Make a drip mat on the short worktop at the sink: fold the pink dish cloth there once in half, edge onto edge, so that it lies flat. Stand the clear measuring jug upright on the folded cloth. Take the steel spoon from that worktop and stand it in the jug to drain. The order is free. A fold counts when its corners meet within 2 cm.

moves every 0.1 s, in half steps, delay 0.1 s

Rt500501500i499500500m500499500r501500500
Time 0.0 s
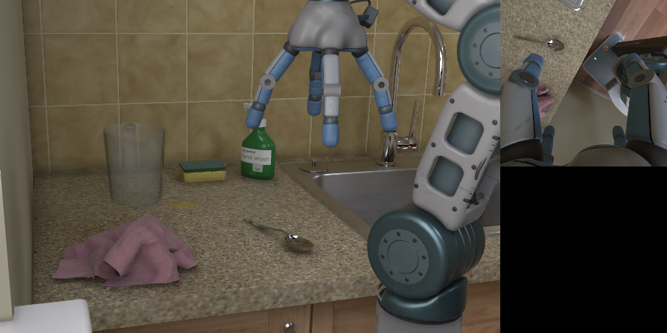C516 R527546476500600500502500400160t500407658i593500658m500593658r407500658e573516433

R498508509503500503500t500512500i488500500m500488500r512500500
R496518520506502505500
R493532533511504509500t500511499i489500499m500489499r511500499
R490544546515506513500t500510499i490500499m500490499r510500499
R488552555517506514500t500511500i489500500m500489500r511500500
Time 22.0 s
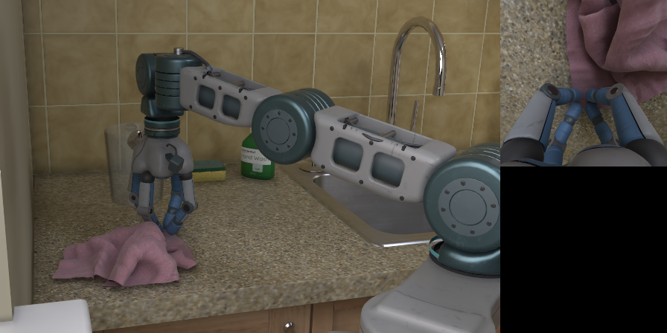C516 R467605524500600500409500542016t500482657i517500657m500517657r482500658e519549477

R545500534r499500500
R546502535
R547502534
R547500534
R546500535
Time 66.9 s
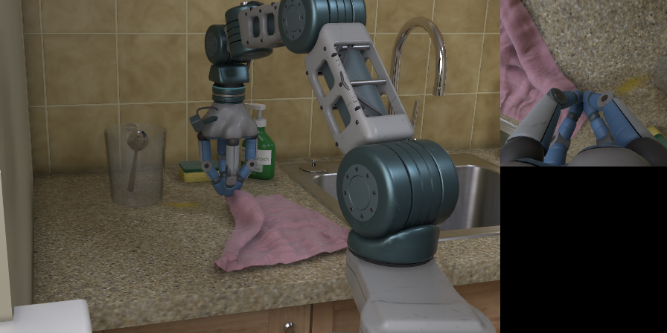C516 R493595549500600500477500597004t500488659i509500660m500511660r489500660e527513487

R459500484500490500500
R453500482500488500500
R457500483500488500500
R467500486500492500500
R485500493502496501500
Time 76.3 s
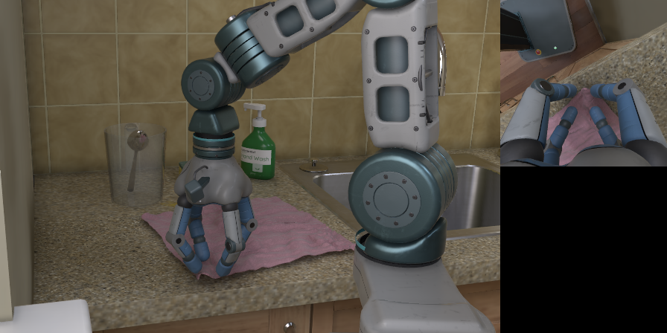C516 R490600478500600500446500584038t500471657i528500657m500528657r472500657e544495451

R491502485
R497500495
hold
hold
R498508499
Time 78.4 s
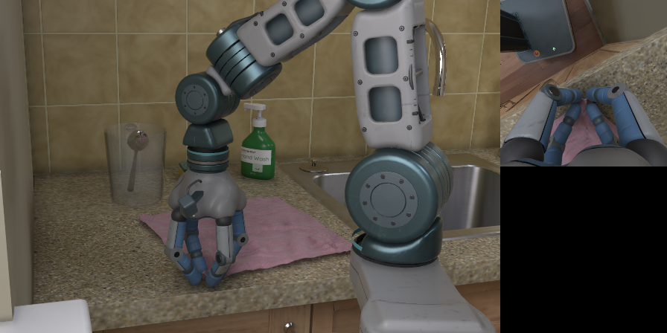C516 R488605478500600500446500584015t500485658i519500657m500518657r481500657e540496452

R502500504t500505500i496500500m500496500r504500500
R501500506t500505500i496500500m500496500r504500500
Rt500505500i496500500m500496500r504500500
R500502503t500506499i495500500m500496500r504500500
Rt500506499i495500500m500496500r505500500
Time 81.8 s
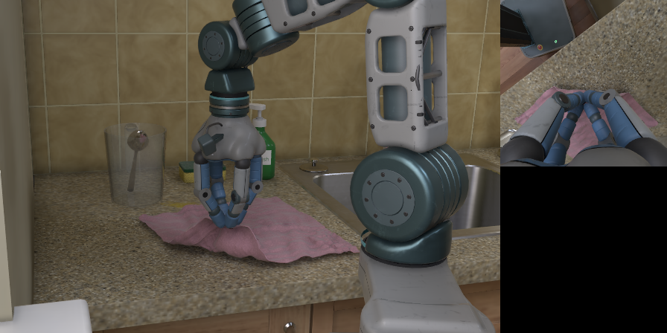C516 R496589497501600500455500589001t500493660i511500660m500513659r488500660e546496453

R545508568503532497500
R545508555505534497500
R543506543505534497500
R540504530505534497500
R539504525505534497500
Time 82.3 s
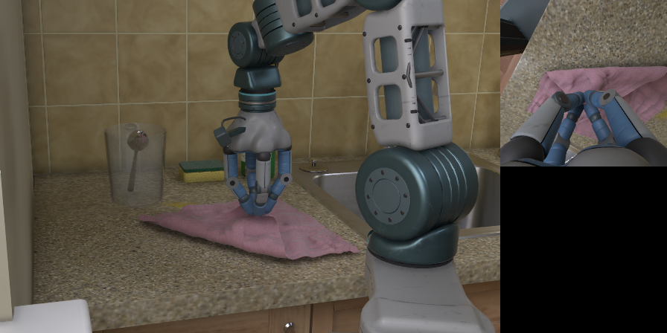C516 R508590513504600502483499599001t500493660i511500660m500513659r488500660e545497459

R540504517507536495500e513500503
R540502512505536497500
R539502506505534497500
R540502502505534497500
R538500498505534497500
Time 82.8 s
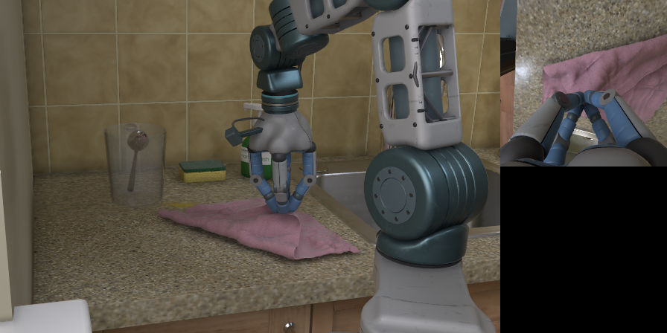C516 R519591518508600505516494599001t500493660i511500660m500513659r488500660e548497459

R539498496505536497500
R538498492507536498500
R534498487507534498500m500486493
R528500484507534498500
R523500488507536498500
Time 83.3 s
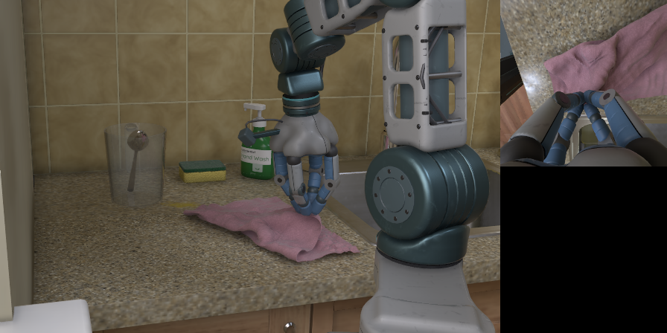C516 R529591516512599507546488588001t500493660i511500660m500513659r488500660e552495454

R519500487506534499500
R515500484504532498500
R513500485504524498500
R508500491503516500500
R504500495
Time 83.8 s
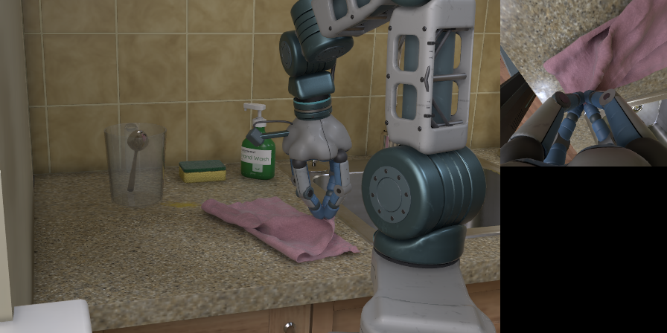C516 R534591512515598508569483571001t500493660i511500660m500513659r488500660e554495450

R501500498500504500500
hold
hold
R505508497502504501500
R509518495502510501500
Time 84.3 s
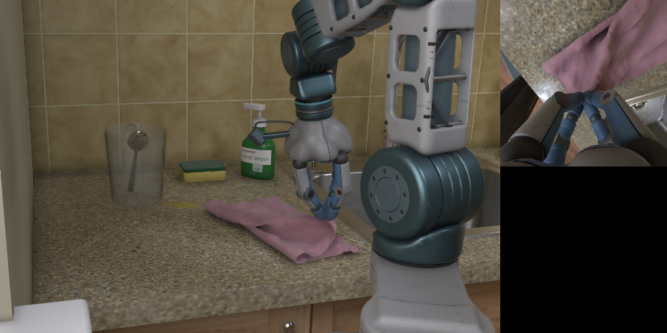C516 R535591512515598508572483567001t500493660i511500660m500513659r488500660e554495450

R513526490502516501500
R513528490504520501500
R512526492504518501500
R511520493503514503500
hold
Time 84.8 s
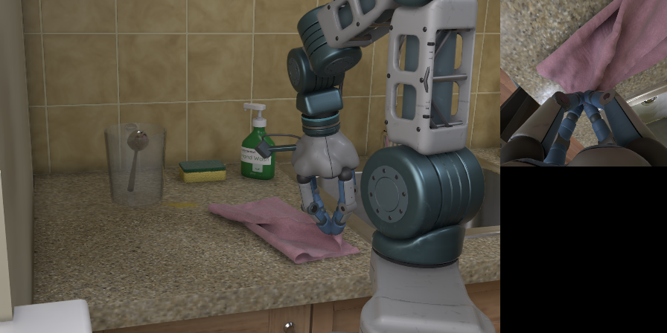C516 R538597510516598509581482556001t500493660i511500660m500513659r488500660e554495450

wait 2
R500500500
Rt500512494m500487494
Rt500506496i491500494m500492495r509500494
Rt500492499i502500496m500501497r499500497
Rt500492496i509500497m500508498r492500498
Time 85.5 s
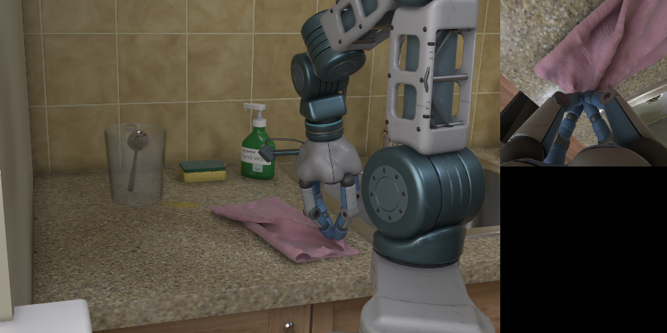C516 R538599509515598509582483554002t500492660i512500660m500513659r487500659e555495449

Rt500488498i509500498m500508499r491500498
Rt500491499m500508500
Rt500494501m500503501r496500500
hold
hold
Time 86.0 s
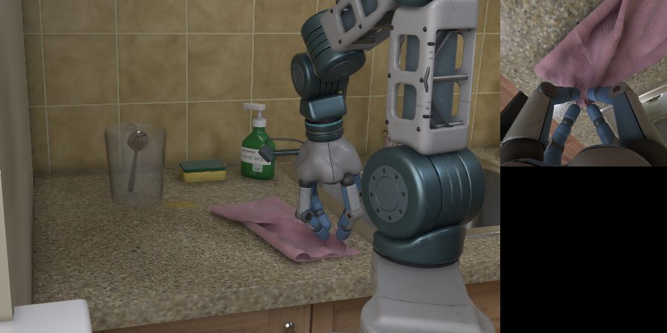C516 R538599509515598509582483554024t500479658i521500657m500522658r478500657e555495449

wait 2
R500498500
R498496499e506502502
R497490500
R497488500
R496486502
R496488502
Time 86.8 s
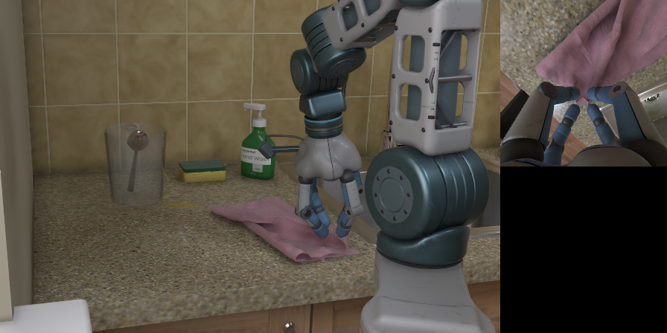C516 R538597509515598509582483554024t500479658i521500657m500522658r478500657e556495449

R497492500
hold
hold
R500500500
R499500502t500506500i495500500m500494500r505500500
R490502502
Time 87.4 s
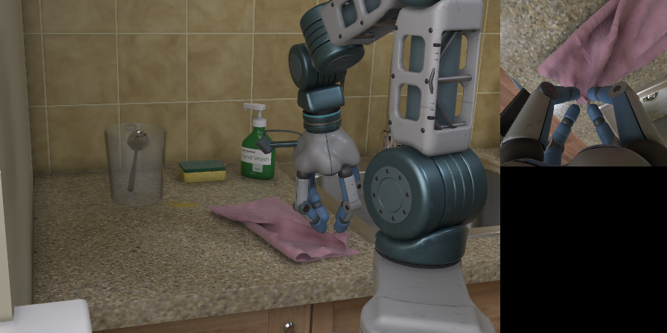C516 R537595509515598509582483554024t500479658i521500657m500522658r478500657e556495448

R481508505t500506499m500494499r505500500
R476512507t500506499i495500500m500494499r505500500
R479514506t500505500i495500500m500494500r505500500
R490516502t500504500i495500500m500495500r505500500
R504520498t500504500i495500500m500495500r505500500
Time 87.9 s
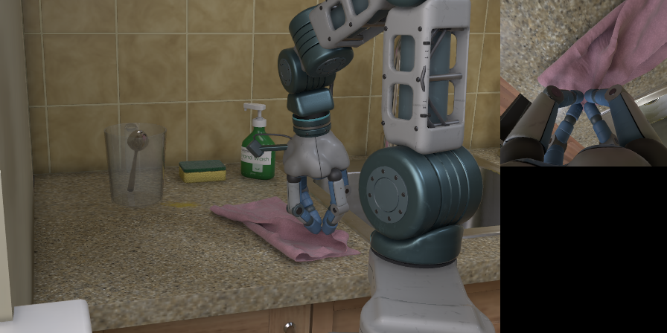C516 R533597511515598509582483554006t500488657i515500657m500513657r485500657e552495451

R518516494t500505500i495500500m500494500r505500500
R528510492t500505500i494500500r506500500
R532506493t500507499i493500499m500493499r507500499
R532506493t500508498i491500498m500491498r509500498
R530506491t500508498i490500498r510500498
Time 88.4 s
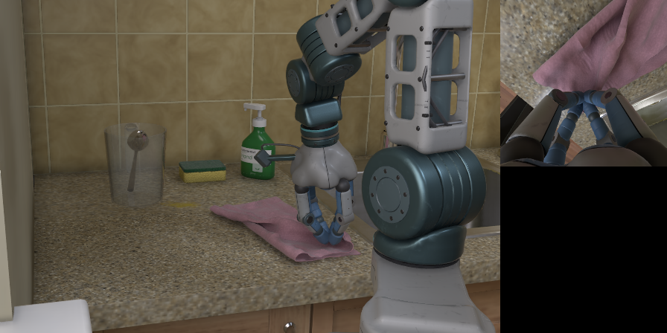C516 R538601509515598509582483554001t500490659i512500660m500510660r488500660e554495451

R529508493t500505498i492500497m500493497r508500497
R526508493t500510495i487500493m500487493r513500493
R522508495t500513494i482500491m500482491r517500491
R519508495t500513494i482500491r517500491
R517506496m500483491r517500491
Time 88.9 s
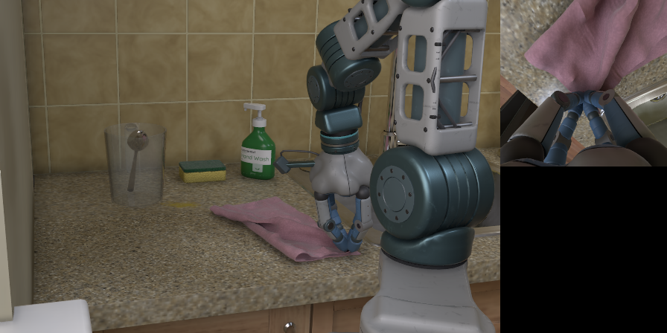C516 R545603507515599509582483554000t500492660i511500661m500509660r489500661e557495449

R510494498t500513493
R500480500t500512493i483500491
R486472504t500505495i490500493m500491493r510500493
R472468508t500492498i503500496m500505496r497500496
R461468512t500486499i513500497m500514497r488500497e492500506
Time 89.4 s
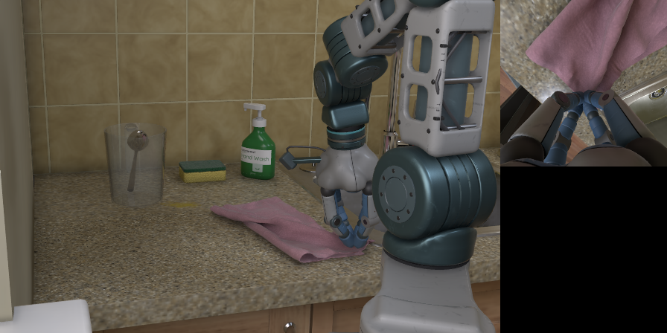C516 R546600507515599509582483554000t500491660i511500661m500509660r489500660e559495447

R456468513t500487498m500514498r488500498
R463474511t500490499
R472482508m500506500
R486490504
hold
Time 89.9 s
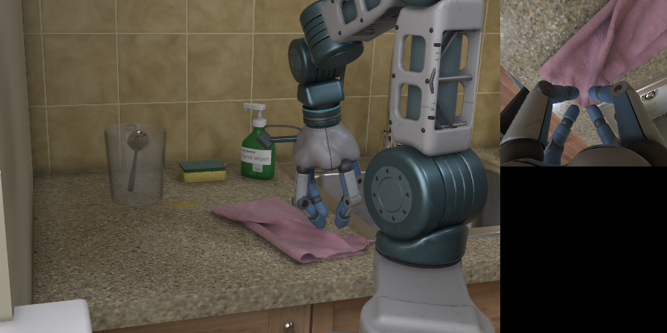C516 R537593510515598509582483554028t500476657i524500658m500523657r476500657e556495448

R500500500
hold
R500502500t500505500i493500500m500494500r506500500
R495506496497500503500t500503500i497500499m500498499r502500499
R489512491494500508500t500504498i493500497m500493497r506500497
R482520488491500514500t500505500i495500500m500495500r504500500
